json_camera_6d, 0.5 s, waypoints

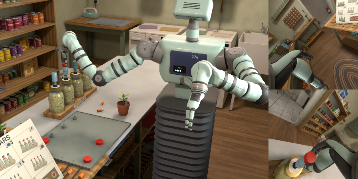R -426 -159 1940, -3 92 39, -44 -36 82, 32, tips 13 17 104, 18 63 105, 3 62 105. L 216 123 1215, -2 92 39, 34 -36 87, 81, tips 13 10 103, 18 -89 104, 3 -90 105. Base. Camera 901, 2 -92 -39
{"right": {"position": [-0.426, -0.159, 1.940], "rotation": [-0.897, 0.151, -0.414, -0.440, -0.363, 0.821], "gripper": 0.032, "thumb": [0.013, 0.017, 0.104], "index": [0.018, 0.063, 0.105], "middle": [0.003, 0.062, 0.105]}, "left": {"position": [0.216, 0.123, 1.215], "rotation": [-0.939, -0.148, 0.309, 0.343, -0.358, 0.869], "gripper": 0.081, "thumb": [0.013, 0.010, 0.103], "index": [0.018, -0.089, 0.104], "middle": [0.003, -0.090, 0.105]}, "base": [0.000, 0.000, 0.000]}

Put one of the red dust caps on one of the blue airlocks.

{"right": {"position": [-0.425, -0.148, 1.943], "rotation": [-0.897, 0.152, -0.414, -0.440, -0.363, 0.821], "gripper": 0.018, "thumb": [0.013, 0.028, 0.102], "index": [0.018, 0.055, 0.104], "middle": [0.004, 0.060, 0.105]}, "left": {"position": [0.216, 0.124, 1.214], "rotation": [-0.939, -0.149, 0.310, 0.343, -0.356, 0.869], "gripper": 0.081, "thumb": [0.013, 0.010, 0.103], "index": [0.018, -0.089, 0.104], "middle": [0.003, -0.090, 0.105]}, "base": [0.000, 0.000, 0.000]}
